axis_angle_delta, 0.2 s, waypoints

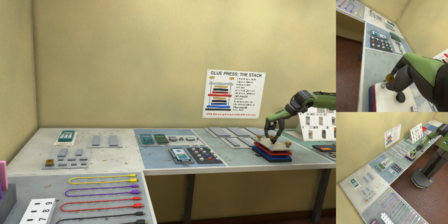R 322 -286 123, 2 0 -100, 94 -35 2, 11, tips 15 28 124, 15 65 126, 7 44 65, -10 42 58. Base. Camera 825 878 478, 0 -97 -23, -100 -2 7

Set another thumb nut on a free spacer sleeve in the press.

position: -0.8 0.0 -1.2; rotation: 0.04 -0.03 1.00 2.0; gripper: 0.0; thumb: 0.1 0.8 -0.2; index: 0.2 -0.7 -0.3; middle: 0.0 0.0 0.0; ring: 0.0 -0.1 0.1
base: 0.0 0.0 0.0
